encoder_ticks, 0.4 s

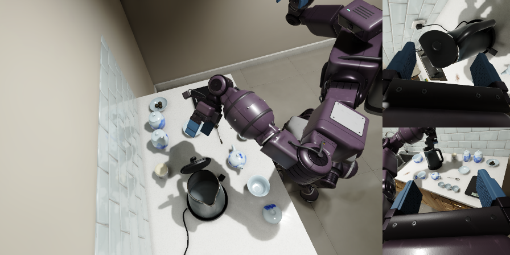R joints 68 38 -4 139 -99 67 28, 420 -41 459, 24 96 -10, 97 -25 -5, 94. L joints -5 101 30 108 -126 107 -1, 475 643 336, 12 76 -64, -11 -63 -77, 94. Torso joints 223. Camera 209 951 981, 39 -40 -83, -84 -53 -13
2822,2485,2003,3628,916,2808,2364,94,1986,3192,2393,3277,612,3265,2039,94,223

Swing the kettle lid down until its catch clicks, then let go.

2821,2485,2004,3628,916,2808,2364,94,1932,3212,2328,3197,546,3222,1964,44,223
